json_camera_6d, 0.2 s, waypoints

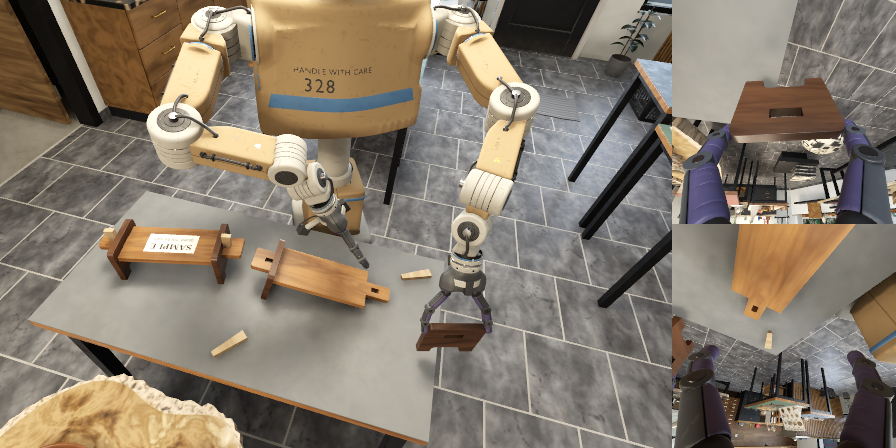R 41 36 929, 42 51 75, -33 -68 65, 126, tips 0 -83 141, 0 82 142. L 254 222 811, -3 93 37, 100 1 5, 120, tips 0 73 146, 0 -64 147. Base. Camera 872, 5 -68 -73
{"right": {"position": [0.041, 0.036, 0.929], "rotation": [-0.844, 0.522, 0.119, -0.330, -0.683, 0.651], "gripper": 0.126, "thumb": [0.000, -0.083, 0.141], "index": [0.000, 0.082, 0.142]}, "left": {"position": [0.254, 0.222, 0.811], "rotation": [-0.045, -0.376, 0.926, 0.999, 0.010, 0.052], "gripper": 0.120, "thumb": [0.000, 0.073, 0.146], "index": [0.000, -0.064, 0.147]}, "base": [0.000, 0.000, 0.000]}

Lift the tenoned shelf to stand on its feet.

{"right": {"position": [0.041, 0.036, 0.929], "rotation": [-0.845, 0.521, 0.118, -0.330, -0.683, 0.652], "gripper": 0.126, "thumb": [0.000, -0.083, 0.141], "index": [0.000, 0.081, 0.142]}, "left": {"position": [0.255, 0.221, 0.811], "rotation": [-0.045, -0.376, 0.926, 0.999, 0.010, 0.053], "gripper": 0.105, "thumb": [0.000, 0.054, 0.152], "index": [0.000, -0.032, 0.149]}, "base": [0.000, 0.000, -0.001]}
